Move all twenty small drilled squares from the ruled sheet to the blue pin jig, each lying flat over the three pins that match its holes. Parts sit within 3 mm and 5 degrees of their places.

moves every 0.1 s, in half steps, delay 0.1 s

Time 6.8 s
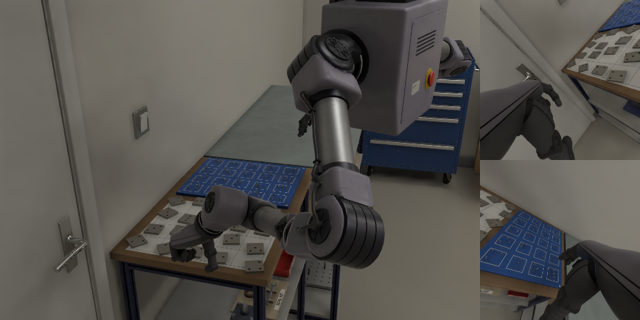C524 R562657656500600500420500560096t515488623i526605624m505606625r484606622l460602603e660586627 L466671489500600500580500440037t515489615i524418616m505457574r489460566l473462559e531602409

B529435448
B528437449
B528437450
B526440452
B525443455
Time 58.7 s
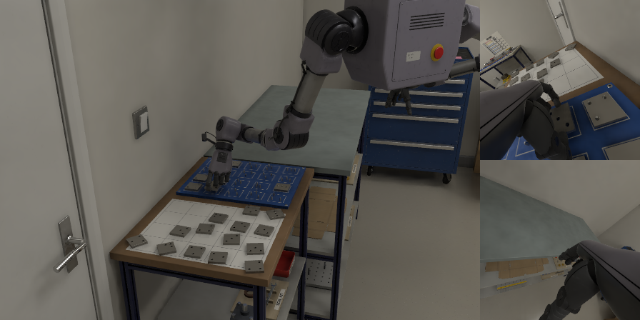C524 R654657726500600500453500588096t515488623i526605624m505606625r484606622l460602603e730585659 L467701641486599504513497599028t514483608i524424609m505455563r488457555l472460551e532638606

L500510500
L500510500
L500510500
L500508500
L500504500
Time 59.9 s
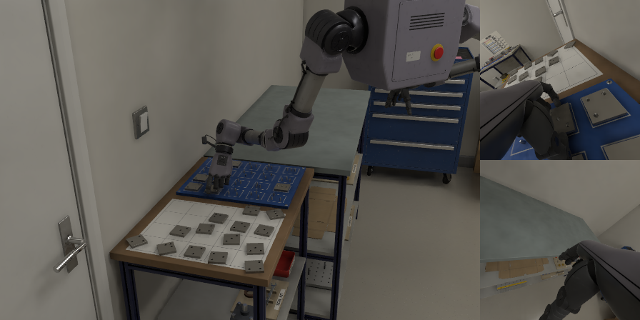C524 R654657726500600500453500588096t515488623i526605624m505606625r484606622l460602603e730586659 L467703641486599505513497599029t513484609i524423610m505455563r488457555l472460551e532637607

L501478497501506502500t501503502i500497503m500501503r500501502l500501502
L501474491t501506506i500494508m500500506r500502506l500501504
L498472482t501504505i500496506m500500506r500502508l500501504
L497482461t501502503m500500506r500502506l500501505
L498494439498498501500t501501502m500501505r500501504l500501504
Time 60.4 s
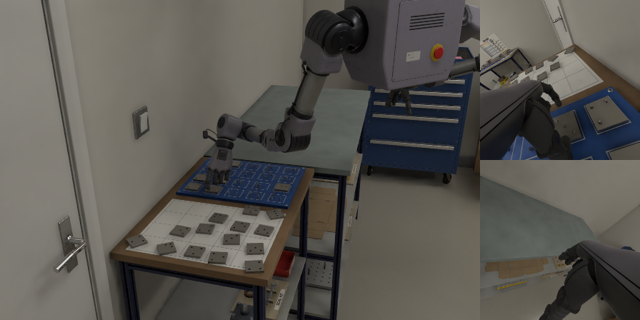C524 R654657727500600500453500588096t515488623i526605624m505606625r484606622l460602603e730585659 L467697639485599505516497599037t514489613i524418616m505456568r489459561l473461554e533639602

L498500420498496501500t501500501m500501504r500500503l500501503
L497500406500494500500r500500502l500500502
L495500400500494500500l500500501
L496500402500494500500
L497500404499496498500
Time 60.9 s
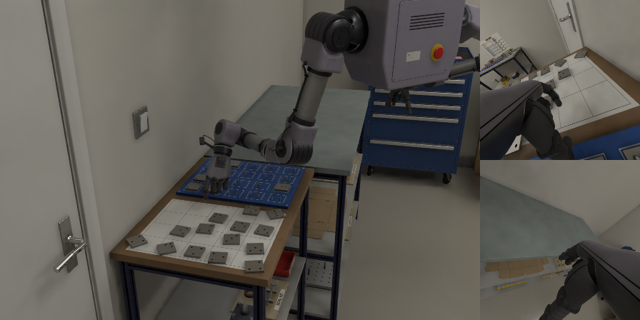C524 R654657726500600500453500588096t515488623i526605624m505606625r484606622l460602603e730585659 L466696617484599504513498599037t515489615i524418616m505457574r489460566l473462559e532641581

L496500402499496498500
L496500402500494500500
L497500404500494500500
L497502417
L497506429499496498500
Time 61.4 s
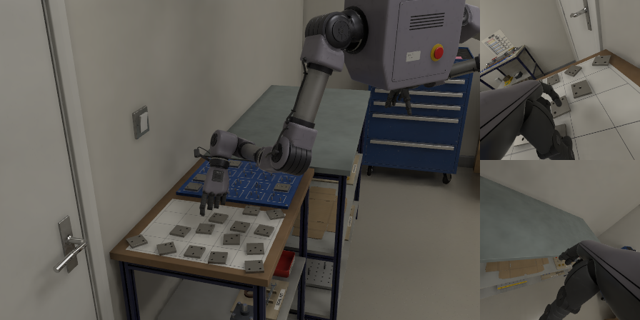C524 R654657726500600500453500588096t515488623i526605624m505606625r484606622l460602603e730585659 L465696590484599504508498600037t515489615i524418616m505457574r489460566l473462559e527634553

L498518450
L498526469
L501520485
L500510494
hold
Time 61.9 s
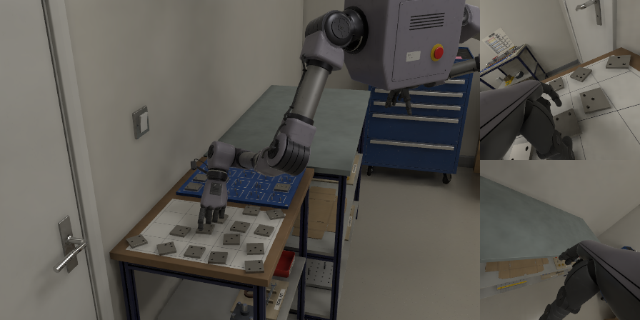C524 R654657726500600500453500588096t515488623i526605624m505606625r484606622l460602603e730585659 L465700578485599503506498600037t515489615i524418616m505457574r489460566l473462559e525629543

hold
hold
L500512500
L501524502
L501524504
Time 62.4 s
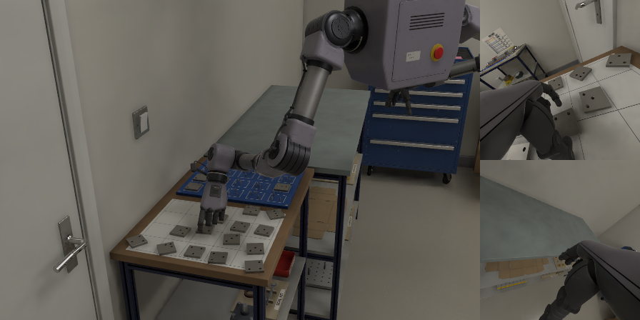C524 R654657726500600500453500588096t515488623i526605624m505606625r484606622l460602603e730585659 L464703578485599503506498600037t515489615i524418616m505457574r489460566l473462559e525630544

L500520500t500499498i500501498
L500516500t500495493i500505493
L502518499t500495494
L503520501t500495496i500505496
L502520499t500500501i500501500
